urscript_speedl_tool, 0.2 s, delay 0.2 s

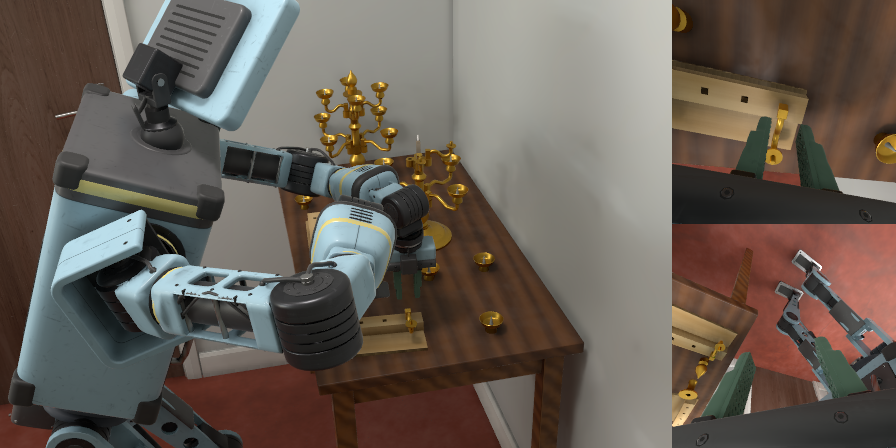R -73 802 1088, -27 95 16, -61 -4 -79, 60. L 75 954 1356, 0 100 6, 100 0 5, 26. Base. Camera 1055, -4 50 87, 100 8 0

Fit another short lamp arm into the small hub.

speedl(in_tool([0.000, 0.000, 0.000, 0.00, 0.00, 0.00]), a=5) # right
rq_move(116) # right
speedl(in_tool([0.000, 0.001, 0.025, 0.01, -0.01, 0.02]), a=5) # left
rq_move(194) # left
set_base([0.000, 0.000, 0.00])
